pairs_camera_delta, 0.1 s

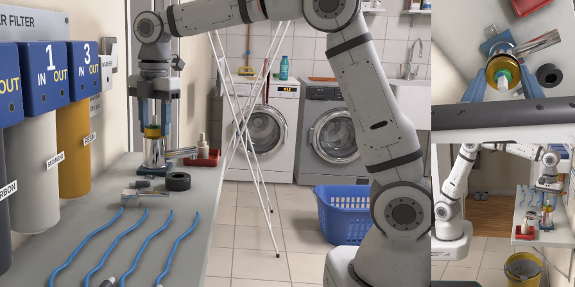R -141 -34 941, -3 97 25, 89 14 -44, 48. Camera 311, 3 -97 -25

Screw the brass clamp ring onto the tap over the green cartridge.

position x=+0 y=+1 z=+1 rotation rx=+0.0 ry=+0.1 rz=+0.0 grip=-10
